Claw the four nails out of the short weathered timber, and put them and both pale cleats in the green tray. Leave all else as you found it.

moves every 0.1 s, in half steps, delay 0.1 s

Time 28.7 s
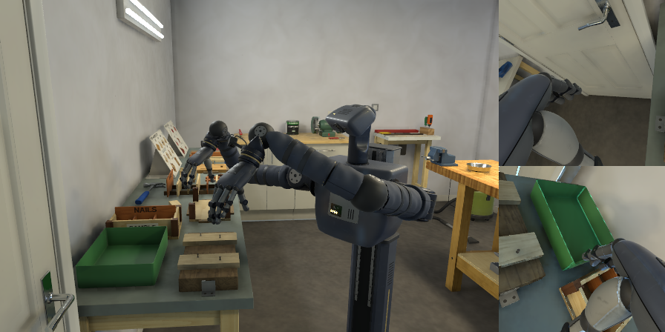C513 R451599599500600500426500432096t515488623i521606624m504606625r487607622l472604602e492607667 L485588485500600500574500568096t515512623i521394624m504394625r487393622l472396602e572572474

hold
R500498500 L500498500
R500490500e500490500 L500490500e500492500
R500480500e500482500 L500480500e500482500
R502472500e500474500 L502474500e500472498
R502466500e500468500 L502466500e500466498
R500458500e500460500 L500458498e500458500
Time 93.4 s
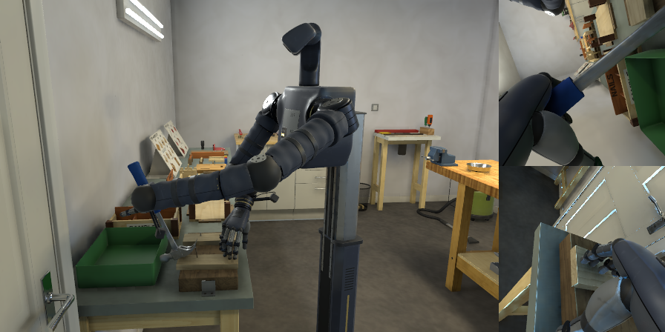C513 R490638533495599489466488407091t515495625i521598626m506604625r488599621l473598606e482600639 L411601529429545555442509419072t515512623i515395624m506456575r491462570l477465565e505560476

Rm500494502 L477552494501498470500
Rm500493503 L487546496502500476500
Rm500493503 L501524494502498486500m500497493
Rm499493503 L509502493503498494500l502492488
Rm499492503 L512480492
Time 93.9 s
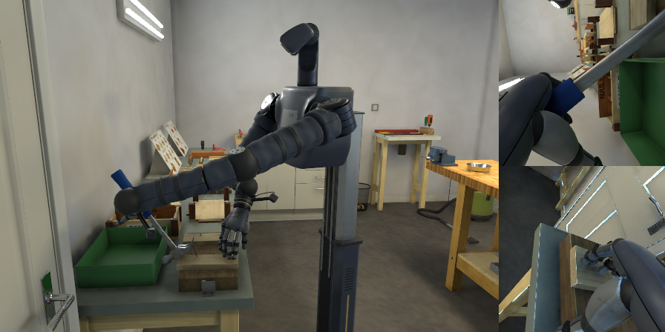C513 R489639533496599489466488407090t515495625i521599626m507603625r488599621l473598606e482600639 L406606529439557554445518418072t515512623i515395624m506457575r490462570l477466565e493558492

R499522506m498491503 L504458487504498501500
R499494508 L491438472502498511500l500493488
R497472506m499490502 L485432459499498518500
R498474502m499491501 L485432447498498524500l500493489
R502488502m499502499 L488438449498500524500
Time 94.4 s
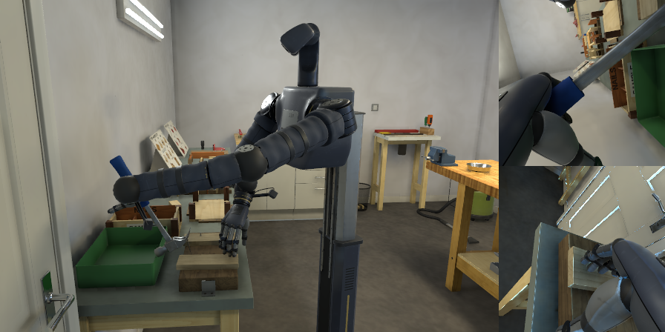C513 R489635533498600494466493406086t515495625i520599626m504593627r488599621l473598606e480599638 L405592521431548554444512418072t515512623i515395624m506456575r491462570l478466565e498554482

Rm500505498 L496464473498502514500
R502498502m500505498
L502498502
hold
Lr499495491
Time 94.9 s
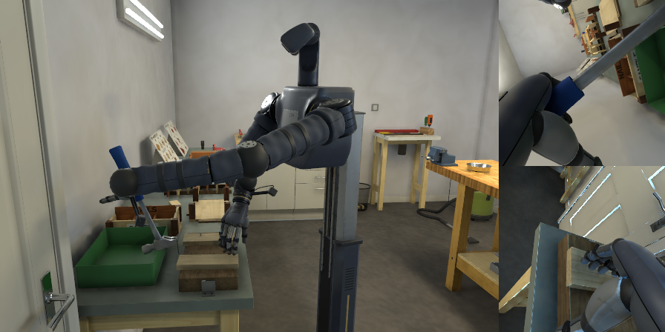C513 R489634534498600495466495406088t515495625i520599626m504598625r488599621l473598606e479598637 L403586516427541554442505418072t515512623i515395624m506456575r491462570l478466565e499551480

L504498499l501492489
R504500499
hold
hold
Ll500492489
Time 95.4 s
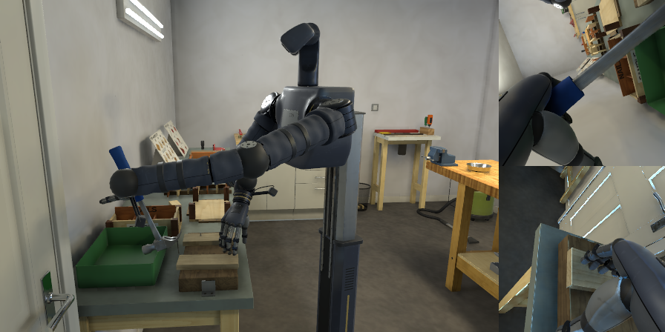C513 R489634533498600495466495406088t515495625i520599626m504598625r488599621l473598606e480599637 L403586516427541554442505418072t515512623i515395624m506456575r490463569l478466565e499551480

hold
Lr499494492
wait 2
L509488506499500506500
L520476514498500522500
L530468515497500532500
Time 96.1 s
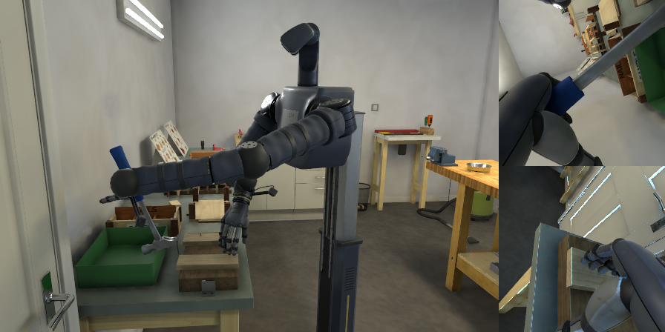C513 R489634533498600495466495406088t515495625i520599626m504598625r488599621l473598606e480599637 L404585516425539554442503418072t515512623i515395624m506456575r490462570l478466565e500552478

L532466514496500534500l500493489
L530466515498500534500
L525470518498500534500
R494494513497502504500 L519472519496500534500
R483488528495504507500 L515472517496500536500l501493489e525508484
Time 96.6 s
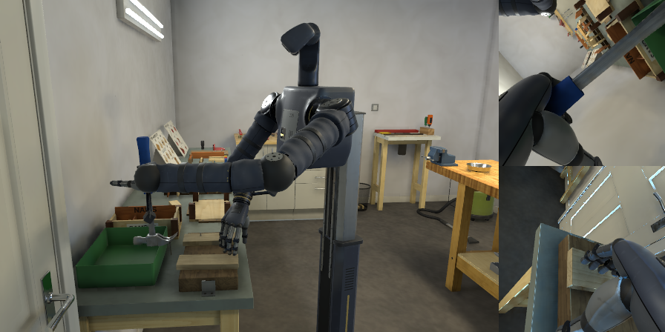C513 R490634533498600495466495406088t515495625i520599626m504598625r488599621l473598606e480599637 L411576521416512553446482418072t515512623i515395624m506456575r490462570l478466565e514557466

R477482539492506511500 L509476516496500536500
R474480544489508514500e499490555 L499482516496500536500
R472482548489510514500 L489488516496502536500
R469484550487510514500 L481492515496502536500r499495491
R469486550487510514500 L481500515496500536500
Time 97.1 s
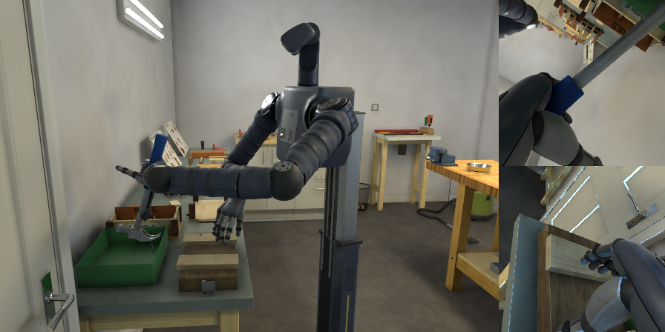C513 R483630543487598488461484409088t515495625i520599626m504598625r488599621l473598606e480597650 L411570525417484553456462419072t515512623i515395624m506456574r490462570l479465565e518562466

R469488550489510516500 L487508514498500536500
R469490550489510516500 L502530512498500538500
R469494550489510516500 L517552509496498538500m500498493
R469498550489508516500e520480560 L534572506496498538500
R471500550487508516500e523478559 L546582506496500538500
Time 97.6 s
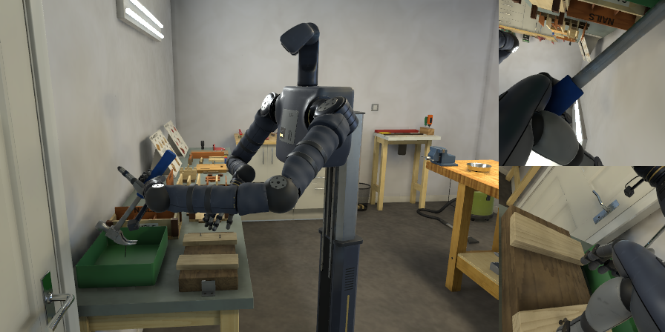C513 R473627557471593479456467416088t515495625i520599626m504598625r488599621l473598606e485594668 L410576528427458554471447420072t515512623i515395624m506456574r490462570l479465565e518573473

R469504550487510514500 L554580507496500538500l500494489
R469506550489510514500 L556564505497500540500
R469510550489510516500 L556550505495500542500
R472512548487510516500 L558542508495500542500
R475512542489508514500 L554536505496500538500
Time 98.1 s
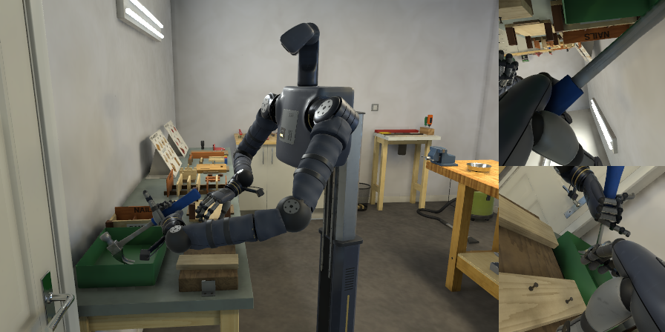C513 R463628570456585472455452425088t515495625i520599626m504598625r488599621l473598606e493588683 L425595529445437555492439421072t515512623i515395624m506456574r490462570l479466565e528588480

R478510535492506511500e520488524 L548532504496500536500m500499494
R486506522495504507500e510492512 L532518503498500526500
hold
L489472502498502500500
R502500500 L473440502500502490500
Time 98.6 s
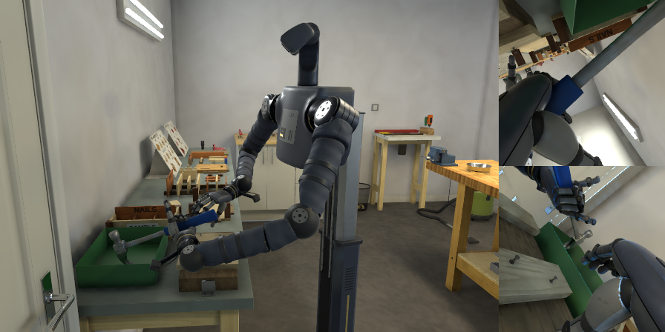C513 R458630578448579469456443430088t515495625i520599626m504598625r488599621l473598606e499586688 L435603530460427556505437422072t515512623i515395624m506456574r490462570l479466565e533594484

L471414505501498482500
L479404515500496474500
L506410536500492474500
L541430558502488476500
L569454571503486480500
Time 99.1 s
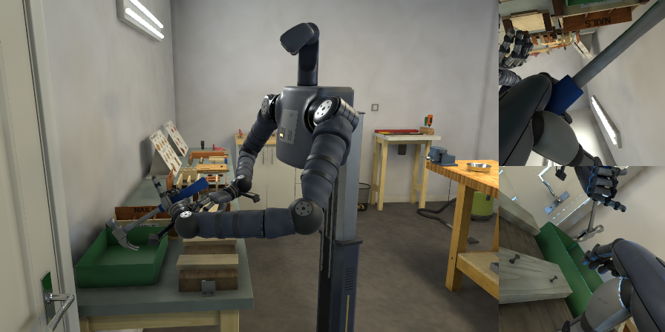C513 R458630577448579469456443430088t515495625i520599626m504598625r488599621l473598606e499586688 L429582533442438553493439421072t515512623i515395624m506456574r490462570l479466565e535587474

L583470575502484486500m500500494e560490470
L587478576502484488500e549488474
L587480576502486490500e536486480
L585484575502486490500e519484483
L583488573502486490500
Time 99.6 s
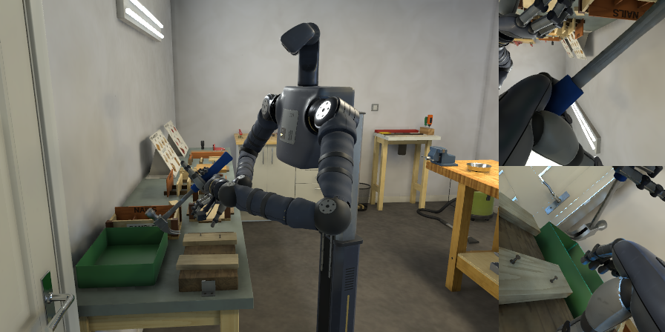C513 R458630578448579469456443430088t515495625i520599626m504598625r488599621l473598606e499586688 L450575552425448541494443418072t515512623i515395624m506456574r490462570l479466565e549583465

L572504563502488490500
L558524550501490492500
L539540535501494496500
L519544517498498500500
L505532505m500499495l500493490
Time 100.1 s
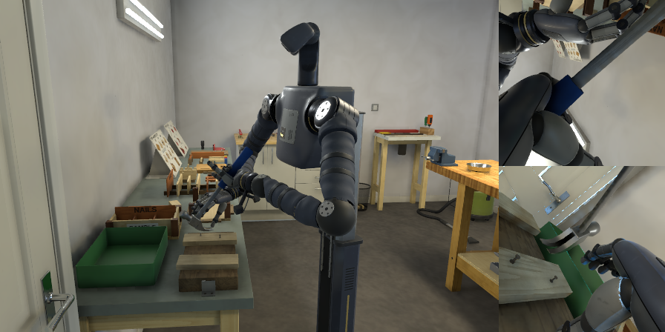C513 R458630578448579469456443430088t515495625i520599626m504598625r488599621l473598606e499586688 L467580567416456530498447416072t515512623i515395624m506456574r490462569l479466565e552586467

hold
L500498500
hold
hold
hold
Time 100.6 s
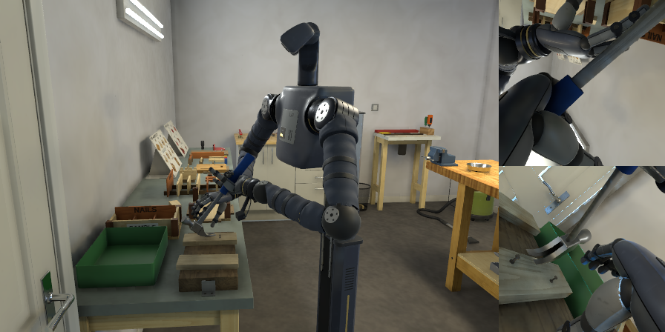C513 R458630578448579469456443430088t515495625i520599626m504598625r488599621l473598606e499586688 L468584568415456530498446416072t515512623i515395624m506456574r490462570l479465566e555589470

hold
R500498500500502500500
hold
R500500500
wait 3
L506506499497498504500
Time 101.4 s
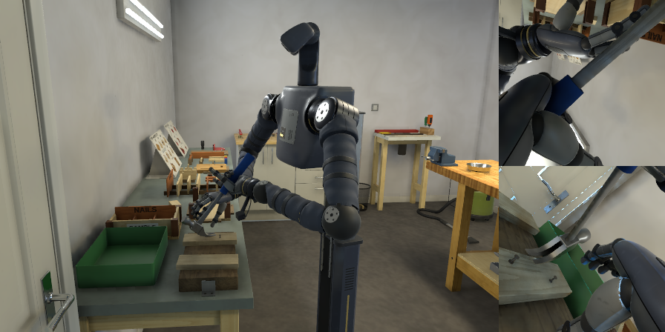C513 R458630578447579469455443431088t515495625i520599626m504598625r488599621l473598606e499586688 L468584568415456530498446416072t515512623i515395624m506456574r490462570l479465566e555589470

L510514500495498503500
L517514505m499500495
L521510508
L521504510
L517498507
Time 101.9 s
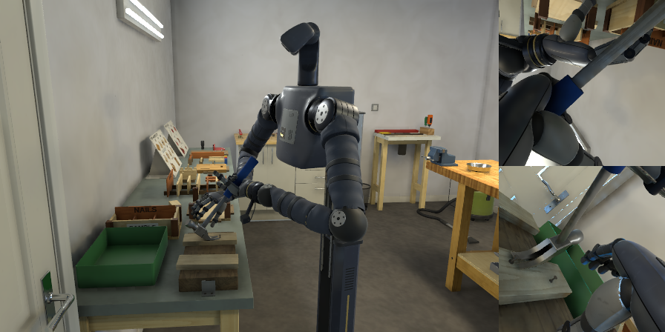C513 R458630578447579469455443431088t515495625i520599626m504598625r488599621l473598606e499586688 L471588569415456530499445416072t515512623i515395624m505456575r490462570l479465566e560591472

L515498507
L515498507m500499495
L515498507
L513498504m501499495
L511498504
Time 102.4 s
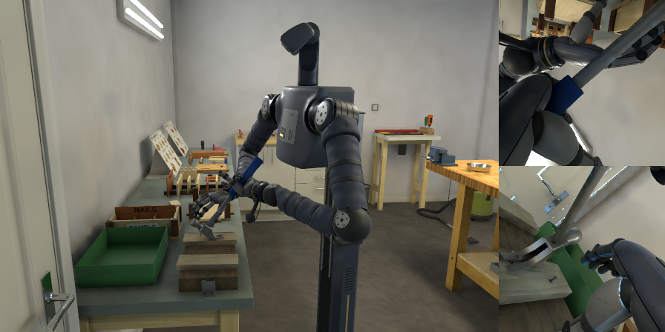C513 R458630578447579469455443431088t515495625i520599626m504598625r488599621l473598606e499586688 L475588571416456530499445417072t515512623i515395624m506456575r490462570l479465566e563592472

L508498503500498500500
L490498496501498492500
L471498489505500485500
L458496483508500479500
L453496480508500477500
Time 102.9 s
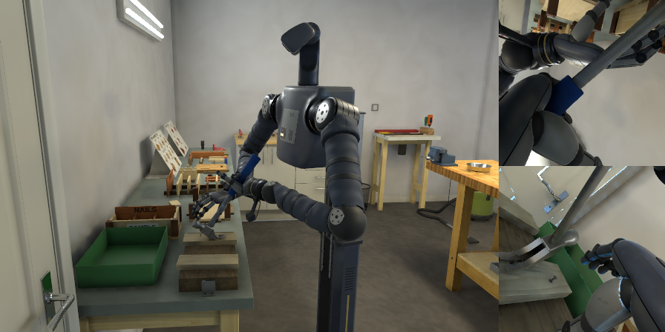C513 R458629578447579469456443431088t515495625i520599626m504598625r488599621l473598606e499586688 L473587569412462528495448415072t515512623i515395624m506456575r490462570l478465566e559590470

L449496479508500475500
L447496479509500473500
L448498481510502475500
L452500482510500475500l500494489
L458500483508500477500
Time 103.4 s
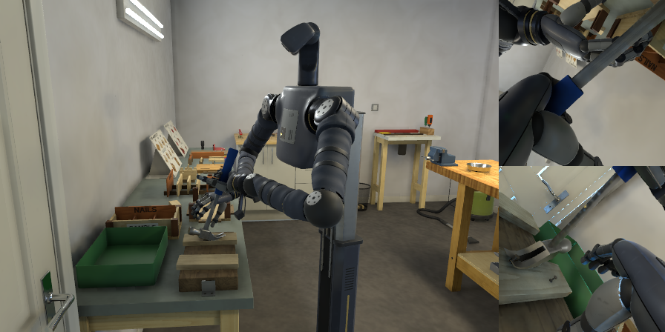C513 R458630578447579469455443431088t515495625i520599626m504598625r488599621l473598606e499586688 L458587564405484526482460410072t515512623i515395624m506456575r490462570l478465566e543578463

L462500483507500481500l501494489
L466502486507500481500
L466504488507500481500
L458504485505498481500r500494492l501494490
L450506481508498477500
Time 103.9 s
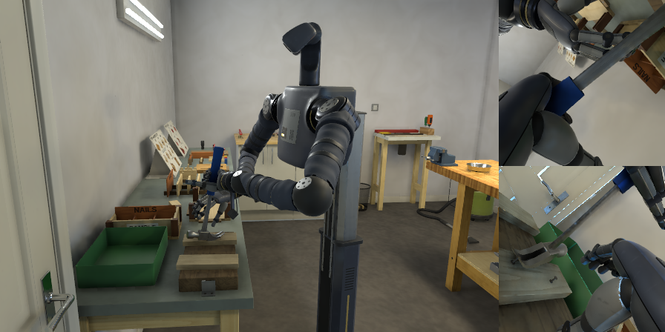C513 R459629578447579469456443431088t515495625i520599626m504598625r488599621l473598606e499586688 L452589561403498526476470408072t515512623i515395624m506457575r490462569l478466565e534570461

L443508478509500473500
L441508478509500471500
L437510475511498469500
L437510475512500467500
L435512475512500466500m500498495
